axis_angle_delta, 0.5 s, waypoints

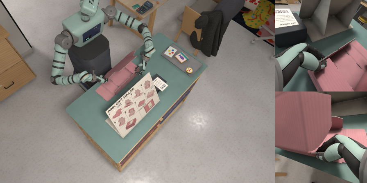R 464 -148 878, -28 81 -51, 92 8 -38, 0, tips 10 34 104, 18 40 104, 5 49 105. L 599 59 896, -49 -67 -56, -86 25 45, 12, tips 17 -37 100, 17 -59 108, 4 -64 104. Base. Camera 1184 -609 2239, -29 36 -89, 71 70 5

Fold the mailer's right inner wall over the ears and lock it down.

right position: 0.3 0.1 0.0; rotation: -0.11 0.99 -0.02 3.4; gripper: 0.0; thumb: 1.7 3.6 -2.4; index: -0.2 -1.5 -0.8; middle: 0.0 -1.7 -1.0
left position: -0.3 0.0 -0.3; rotation: -0.11 -0.16 -0.98 3.5; gripper: 1.4; thumb: -0.4 0.8 0.3; index: 0.1 0.1 -0.3; middle: 0.0 1.0 0.1
base: 0.0 0.0 0.0
